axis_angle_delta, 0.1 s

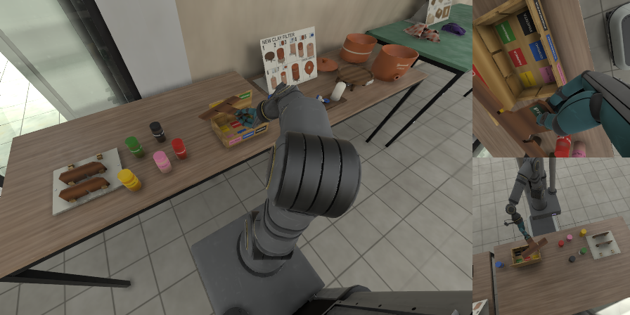R 439 -146 174, 91 39 -16, -14 -6 -99, 0, tips 14 33 104, 17 44 105, 4 44 105. Base. Camera 3 121 595, 52 -30 -80, -50 -86 0

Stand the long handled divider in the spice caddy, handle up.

position: 0.4 -0.4 1.1; rotation: -0.69 -0.21 0.69 12.3; gripper: 0.0; thumb: 0.6 3.5 -2.2; index: -0.2 -2.3 -1.3; middle: 0.0 -1.4 -0.9
base: 0.0 0.0 0.0
